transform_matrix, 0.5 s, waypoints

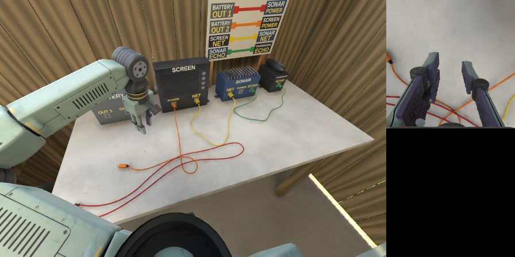R 680 33 908, 11 8 -99, 63 -77 1, 32. Base. Head -17 47. Camera 233 -24 1321, 66 -20 -73, -30 -95 0
matrix: 0.765 0.635 0.108 0.680 0.630 -0.773 0.077 0.033 0.132 0.010 -0.991 0.908; gripper: 0.032
base: 0.000 0.000 0.000
head: -0.301 0.812

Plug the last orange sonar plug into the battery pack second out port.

matrix: 0.307 0.952 0.022 0.587 0.949 -0.307 0.068 0.138 0.072 0.000 -0.997 0.868
